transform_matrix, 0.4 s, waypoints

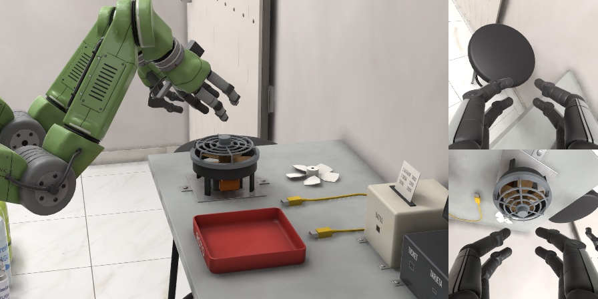R 580 23 175, 65 28 -71, -40 92 0, 40, tips 18 -28 147, 18 28 147, -18 28 147, -18 -28 147. L 591 317 97, 64 17 -75, 69 -55 47, 34, tips 18 25 147, 18 -25 146, -18 -25 146, -18 25 146. Base. Camera 211 -1291 609, 26 90 -36, 96 -28 0
right matrix: -0.649 -0.403 0.645 0.580 -0.288 0.915 0.281 0.023 -0.704 -0.004 -0.710 0.175; gripper: 0.040; thumb: 0.018 -0.028 0.147; index: 0.018 0.028 0.147; middle: -0.018 0.028 0.147; ring: -0.018 -0.028 0.147
left matrix: 0.334 0.688 0.644 0.591 0.816 -0.553 0.167 0.317 0.471 0.470 -0.747 0.097; gripper: 0.034; thumb: 0.018 0.025 0.147; index: 0.018 -0.025 0.146; middle: -0.018 -0.025 0.146; ring: -0.018 0.025 0.146
base: 0.000 0.000 0.000

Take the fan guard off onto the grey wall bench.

right matrix: -0.649 -0.403 0.645 0.604 -0.285 0.915 0.285 0.032 -0.705 0.002 -0.709 0.118; gripper: 0.036; thumb: 0.018 -0.027 0.147; index: 0.018 0.026 0.147; middle: -0.018 0.026 0.147; ring: -0.018 -0.026 0.147
left matrix: 0.335 0.689 0.643 0.591 0.816 -0.553 0.167 0.317 0.470 0.469 -0.748 0.097; thumb: 0.018 0.025 0.146; index: 0.018 -0.026 0.146; middle: -0.018 -0.026 0.146
